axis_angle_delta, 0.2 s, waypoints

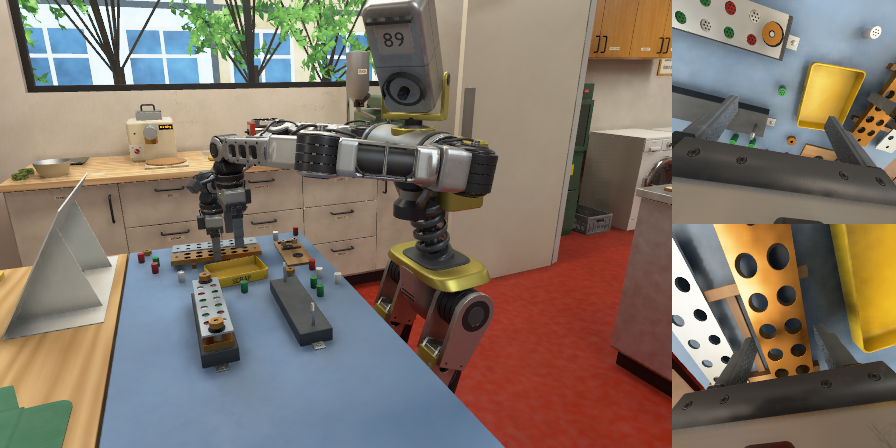R 471 -357 30, 0 0 -100, 11 99 0, 73. L 457 -121 156, 0 0 -100, 0 -100 0, 110. Base. Camera 629 908 513, -37 -87 -31, -92 40 -1

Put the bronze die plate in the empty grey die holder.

right position: 0.0 0.0 -0.2; rotation: 0.11 -0.10 0.99 0.9; gripper: 3.3
left position: 0.1 0.8 0.2; rotation: -0.96 0.26 -0.05 0.5; gripper: 7.0
base: 0.0 0.0 0.0
